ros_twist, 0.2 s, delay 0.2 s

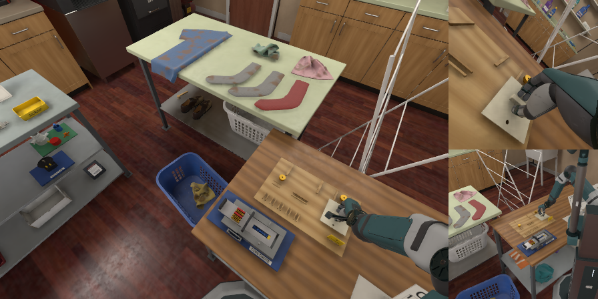R 420 443 37, 0 0 -100, 65 76 -1, 24, tips 15 27 125, 21 66 126, 4 66 125. Base. Head 85 55. Camera -53 245 825, 5 57 -82, 100 -9 0

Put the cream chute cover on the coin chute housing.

twist: {linear: {x: 0.000, y: 0.000, z: 0.000}, angular: {x: 0.00, y: 0.00, z: 0.00}}
gripper: {position: 0.011}
thumb: {thumb_x: 0.004, thumb_y: 0.031, thumb_z: 0.000}
index: {index_x: 0.000, index_y: -0.030, index_z: 0.000}
middle: {middle_x: 0.000, middle_y: -0.025, middle_z: 0.000}
cmd_vel: {linear: {x: 0.000, y: 0.000}, angular: {z: 0.00}}
head: {pan: 0.00, tilt: 0.00}
